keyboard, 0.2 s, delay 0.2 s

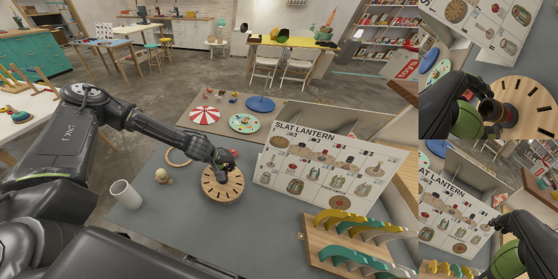R 423 218 133, 1 100 1, 53 -1 85, 96, tips 15 -12 123, 21 106 124, 4 106 125, -13 107 122, -28 104 102. L 58 507 310, -1 100 1, -86 -1 -51, 43, tips 15 -18 124, 24 -76 126, 7 -76 125, -10 -40 66, -22 -39 59. Base. Head 17 46. Camera 1415, 0 72 70, 100 0 0

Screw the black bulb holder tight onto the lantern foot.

L> a1 w1 q24
